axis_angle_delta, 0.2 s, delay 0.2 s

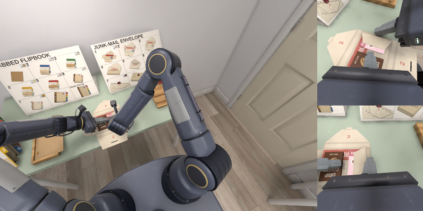R 498 9 26, 71 -8 -70, 1 -99 12, 0. L 496 107 23, 20 -72 -66, -96 -26 0, 0. Base. Camera 38 -28 703, 52 -22 -82, -39 -92 0

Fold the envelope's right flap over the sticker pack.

right position: 0.0 -2.5 3.1; rotation: -0.62 0.78 0.00 0.1
left position: -0.1 0.1 -0.6; rotation: 0.85 0.50 0.14 0.7
base: 0.0 0.0 0.0
